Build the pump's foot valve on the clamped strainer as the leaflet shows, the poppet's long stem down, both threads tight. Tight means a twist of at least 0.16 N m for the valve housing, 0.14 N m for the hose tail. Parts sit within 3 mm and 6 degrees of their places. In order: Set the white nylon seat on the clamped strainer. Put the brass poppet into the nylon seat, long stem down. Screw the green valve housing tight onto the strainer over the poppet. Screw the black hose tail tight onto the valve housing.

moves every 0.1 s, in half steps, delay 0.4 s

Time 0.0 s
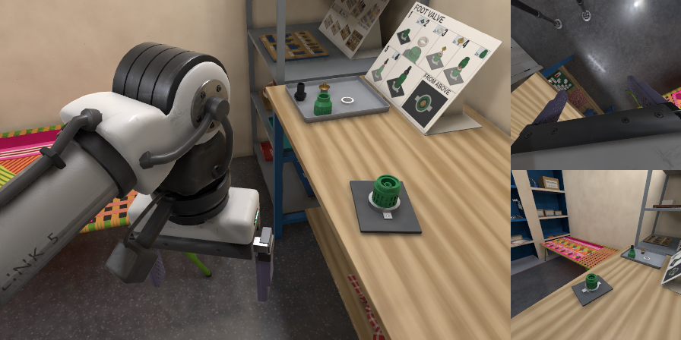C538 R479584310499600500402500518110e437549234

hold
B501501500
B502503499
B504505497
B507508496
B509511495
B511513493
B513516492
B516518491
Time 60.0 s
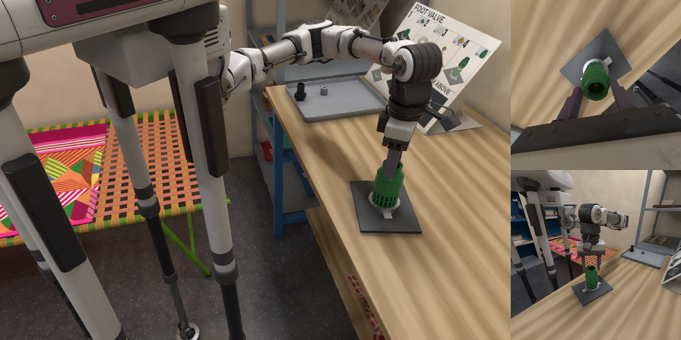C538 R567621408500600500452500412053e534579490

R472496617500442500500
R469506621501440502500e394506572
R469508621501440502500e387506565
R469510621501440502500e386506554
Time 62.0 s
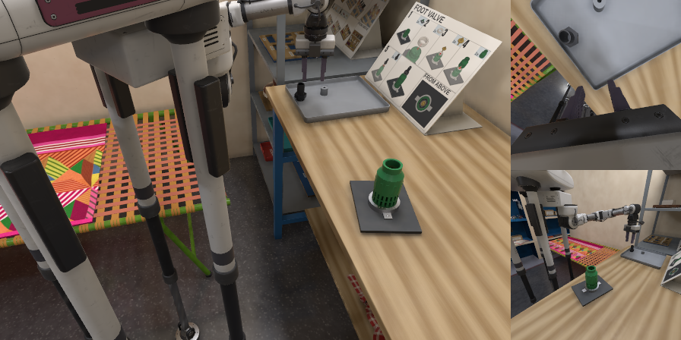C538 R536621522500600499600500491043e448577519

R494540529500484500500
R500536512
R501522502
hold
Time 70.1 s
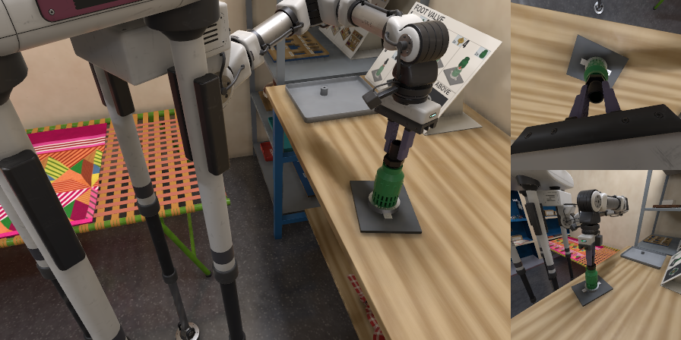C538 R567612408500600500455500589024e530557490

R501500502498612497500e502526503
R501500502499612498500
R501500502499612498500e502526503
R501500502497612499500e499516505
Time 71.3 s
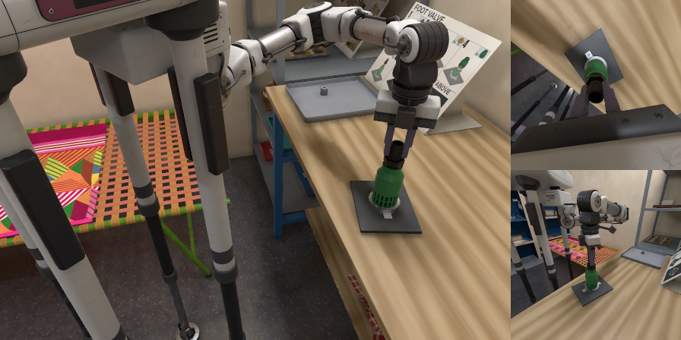C538 R567612408500600501589501455024e534570490

R501500502499608498500e495486503
R501500502497594499500e493484504
R501500502497574499513
R501500502497544499500
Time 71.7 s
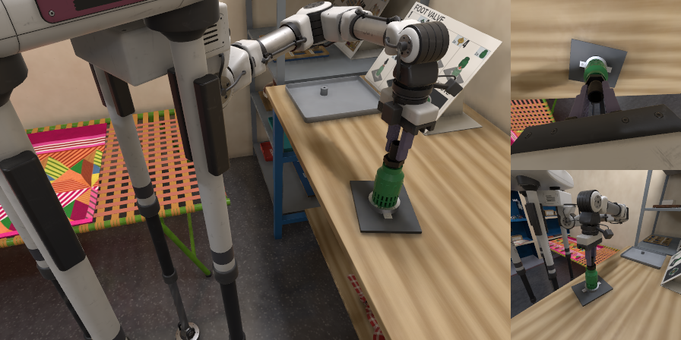C538 R567612408500600501527501404024e534570490

R501500502497518499500
hold
hold
hold
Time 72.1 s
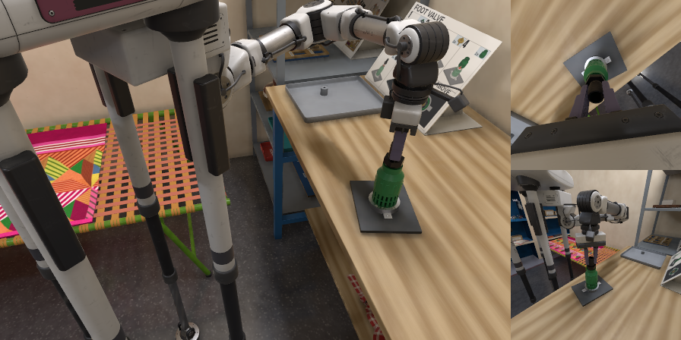C538 R567612408500600501459501409024e533568490

hold
hold
R500500500500470500500
R500500500500436500500e497484499
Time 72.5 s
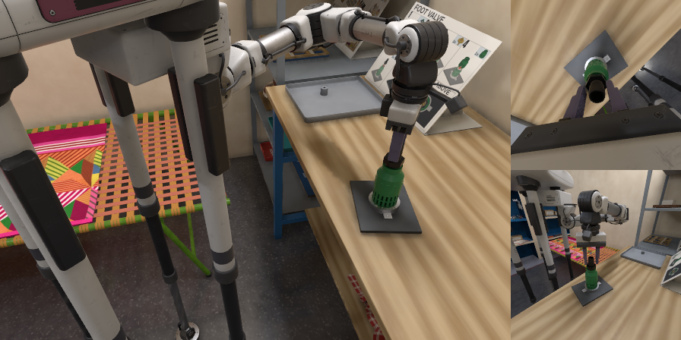C538 R567612408500600500451500413037e533570490

R500500500501412502500
R499500498501398502500e496474500
R499500498501390502500
R500500500500388500500e490468503
R500500500498388501500
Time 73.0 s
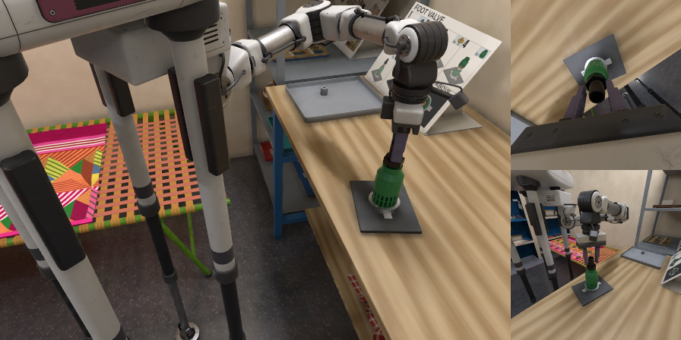C538 R567612408500600500481500402037e533568491

R500500500498388501500e491470501
R500500500501388502500
R500500500501388502500e492466495
R500500500498390501500
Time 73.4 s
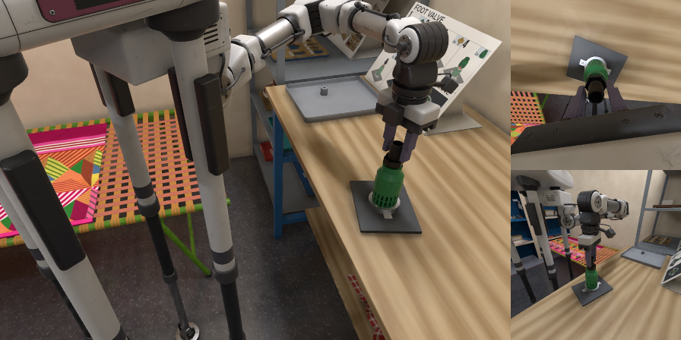C538 R567612408500600500558500419037e532562490

R500500500500390500500e489466497
R500500500501388502500
R500500500499388503500e497490499
R500500500498388501500
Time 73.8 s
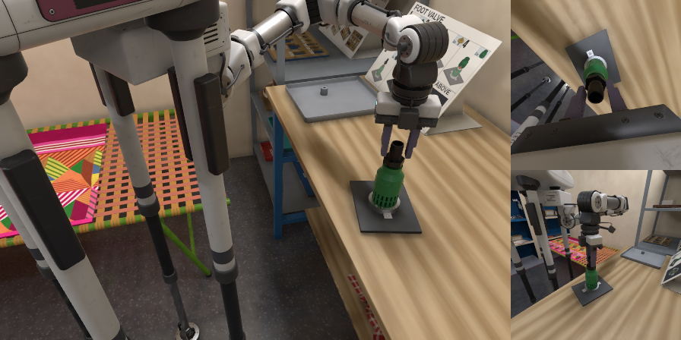C538 R567612408500600500599500489037e530556490

R500500500500388500500e501504502
R500500500501388502500e503508501
R499500498499390503500
R500500500499390503500e500502500
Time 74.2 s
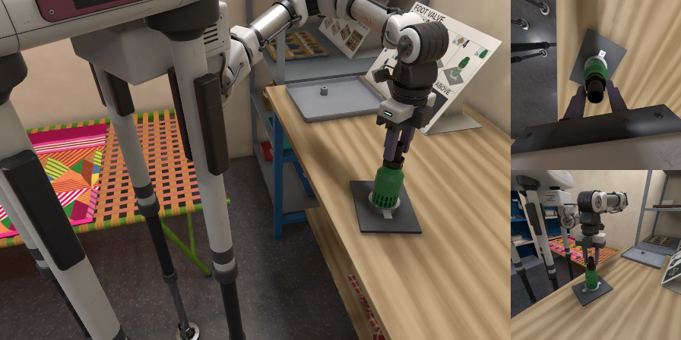C538 R567612408500600500575500566037e529551490

R498500501500388500500
R500500500500388500500e501506502
R500500500501390502500e504510502
R500500500499404503500
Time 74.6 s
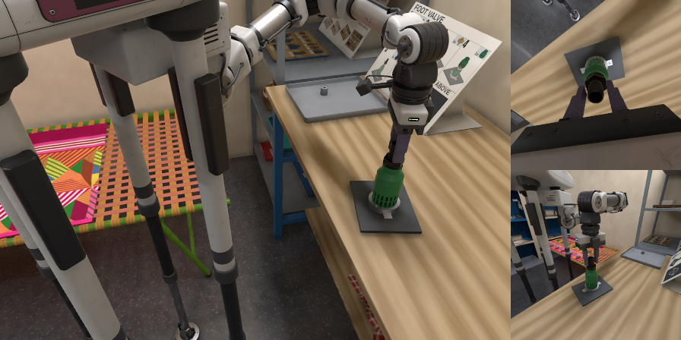C538 R567612408500600500502500600037e528550489

R500500500500424500500
R500500500500456500500
hold
R500500500
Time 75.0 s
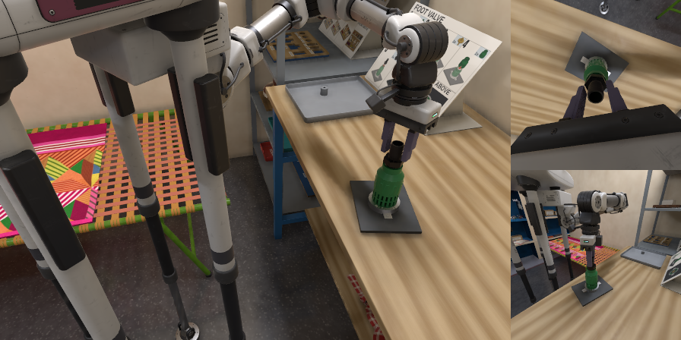C538 R567612408500600500428500570037e529551490

R500500500500502500463
hold
R500500500500500500500
hold
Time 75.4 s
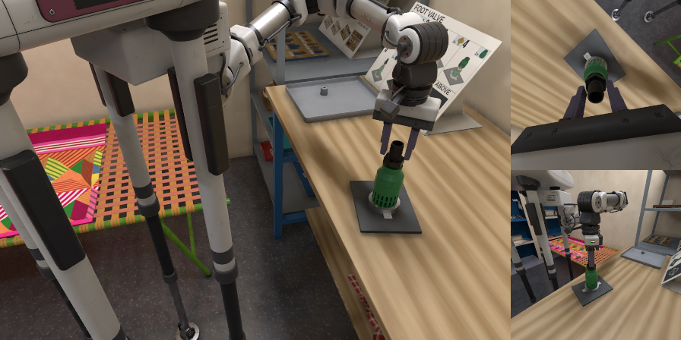C538 R567613408500600500412500548037e528549489

hold
hold
R500500500500504500500
R500500500500530500500
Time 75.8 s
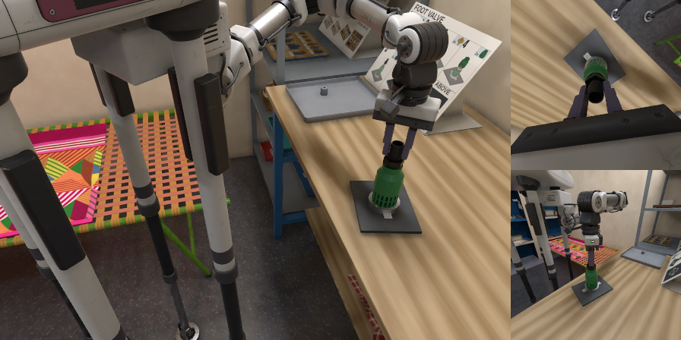C538 R567612408500600500412500548025e528549489

R500500500499560498500e504516502
R500500500499586498500
R500500500499602498500e508530505
R500500500499610498500
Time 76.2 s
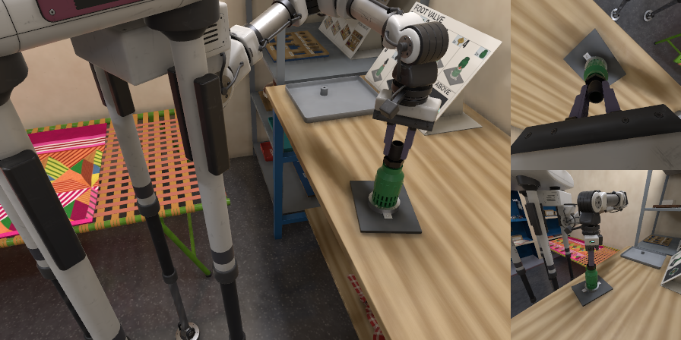C538 R567613408500600500414500551024e528550489

R500500500499612498500
R500500500499612498500e507528503
R500500500498610497500
R500498500498610497500
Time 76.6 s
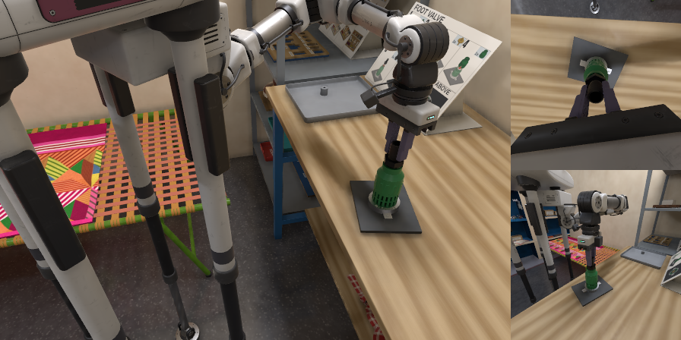C538 R567613408499600500465499593024e530555490

R500498500496612498500e504530502
R500498500497612499500
R500498500497612499500e504528502
R500498500497612499500
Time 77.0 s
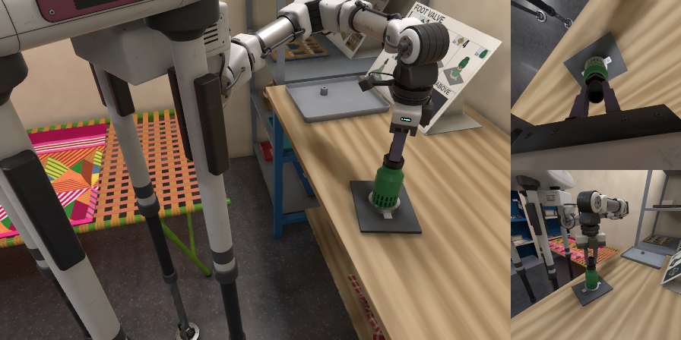C538 R567613408500600501545499589024e532561490

R500498500497612499500e502526503
R500498500497612499500e496498505
R500498500497612499500e492484507
R501498502497612499500
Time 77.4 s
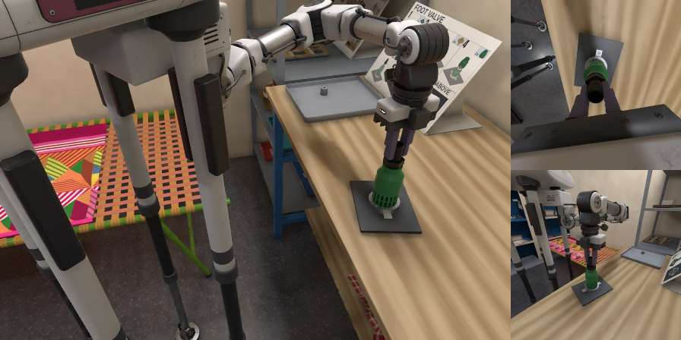C538 R567613408500600501596500526024e533567490

R501498502497612499500e501518502
R501498502497610499500e499512503
R500498500497610499500e495486503
R500498500497612499500e495488503
